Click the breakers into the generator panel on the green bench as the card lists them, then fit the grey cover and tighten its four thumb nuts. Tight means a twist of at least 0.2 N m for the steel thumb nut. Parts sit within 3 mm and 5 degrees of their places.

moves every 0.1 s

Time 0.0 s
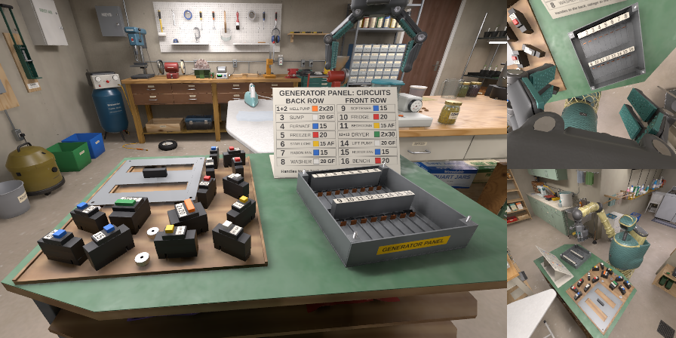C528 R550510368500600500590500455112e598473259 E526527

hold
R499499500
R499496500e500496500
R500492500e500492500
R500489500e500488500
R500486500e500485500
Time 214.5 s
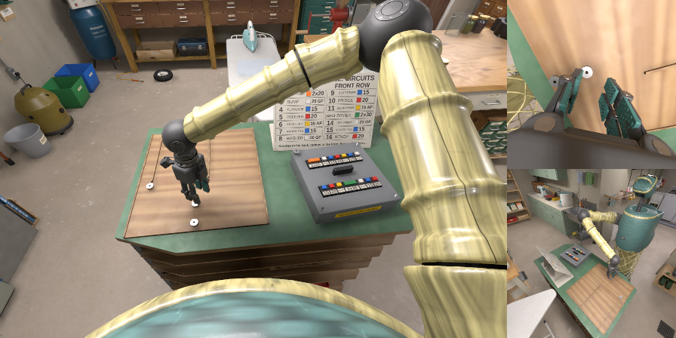C549 R452655362500600500543500590040e558540363 E499548

R489510494500491501500e490511503
R495506497500496500500e496507502
R498502499500498500500e498503501
hold
hold
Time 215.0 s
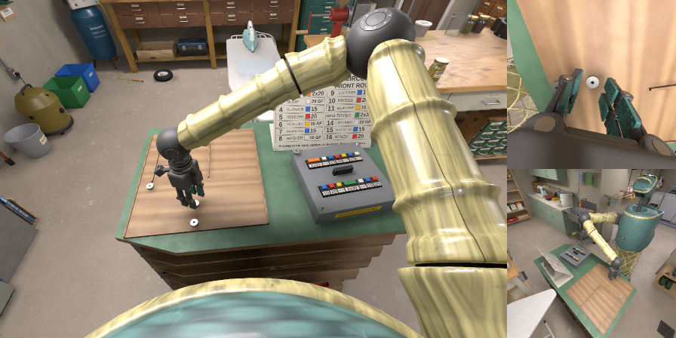C549 R448658361500600500534500594040e555544364 E499548

hold
hold
hold
R501500500
hold
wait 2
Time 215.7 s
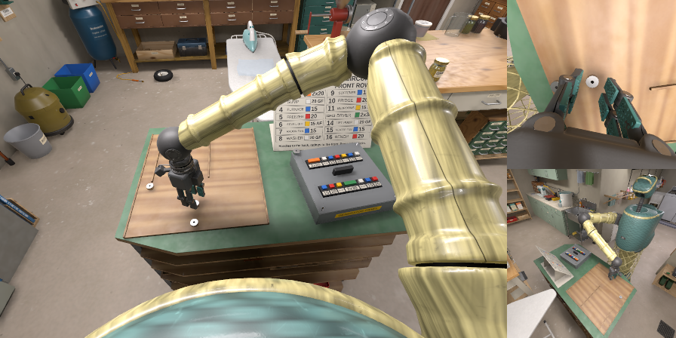C549 R449659361500600500534500594040e555544364 E499548

R500508501
R501516501
R501518500
R500514500e497509502
R500508500e500508502
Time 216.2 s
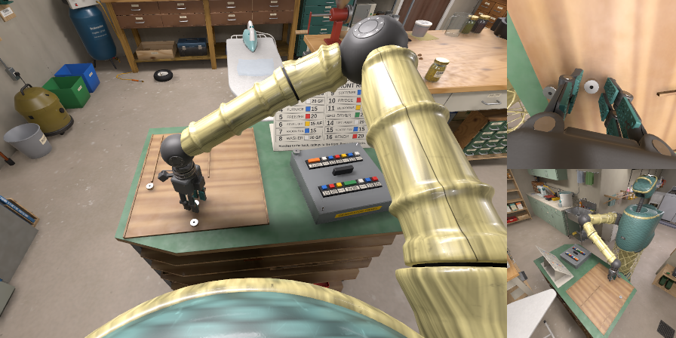C549 R449665361500600500534500594040e554547364 E499548

hold
hold
R500500499500500500472
hold
hold
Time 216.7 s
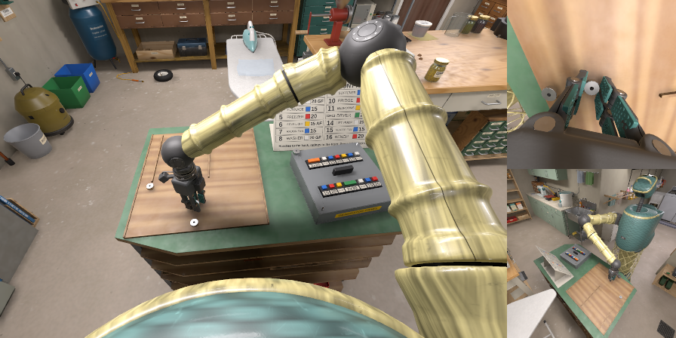C549 R449666361500600500534500594025e554548365 E499548

hold
hold
hold
R500494500
R502485500500499500500
R507470500500497500500e514482495
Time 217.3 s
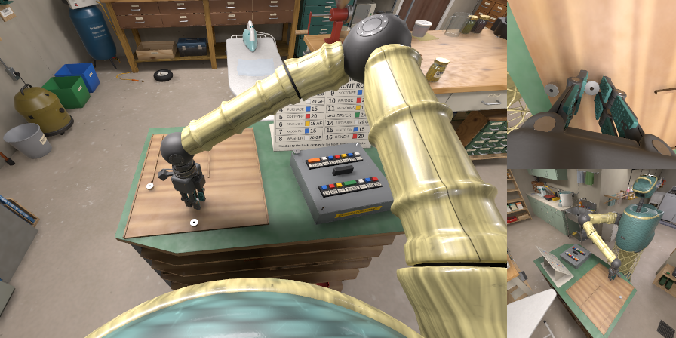C549 R450662361500600500533500594023e555546364 E499548

R513457499500495500500e523475492
R523452499500491500500e533474490
R533456499500487500500e542477489
R544468500499483499500e550484488
R553482500499479499500e555493487
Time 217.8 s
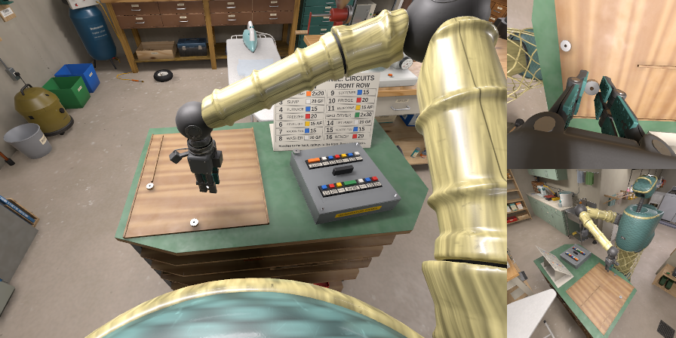C549 R468640361500600500510500600023e575533359 E499548

R561493499499476499500e563501485
R567498499500473500500e568505481
R571500499500472500500e571506475
R572500499499472499500e570509471
R572500499500471499500e570510465
